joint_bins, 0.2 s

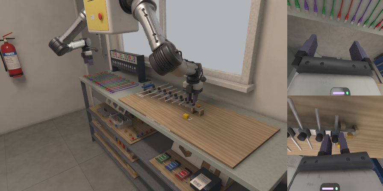R joints -30 47 -7 113 37 -73 8, 229 -410 886, 0 0 -100, 24 -97 0, 23. L joints -51 17 54 117 48 -91 -33, 39 569 991, 0 0 -100, 0 -100 0, 94. Torso joints 557. Base. Camera -567 -1048 1337, 54 75 -38, 79 -61 -6

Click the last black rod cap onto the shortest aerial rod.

126 130 130 132 129 126 129 64 128 128 128 128 128 128 128 255 128 128 128 128
